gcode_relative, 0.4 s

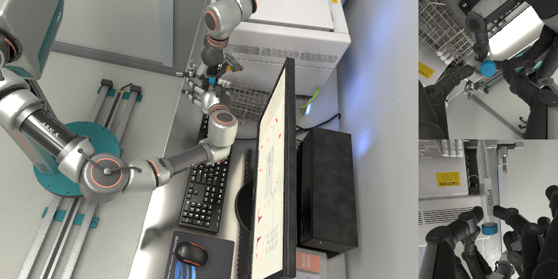R 623 -70 984, -11 92 -37, -99 -12 0, 8, tips 0 -14 144, 23 78 144, 0 12 146, -23 78 145. L 621 -62 1021, 1 -2 -100, -79 -61 0, 39, tips 0 29 145, 23 -100 131, 0 -27 147, -23 -99 132. Base. Camera 542 -752 1811, 8 50 -86, 99 2 11

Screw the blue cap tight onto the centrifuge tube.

T1 G91 G1 X0.0 Y0.0 Z0.0 A0.0 B0.0 C0.0 S0.0
T2 G91 G1 X0.1 Y-2.2 Z4.9 A-0.1 B0.3 C48.0 S39.6
T2 M100 (index) 0.0 -1.5 -1.6
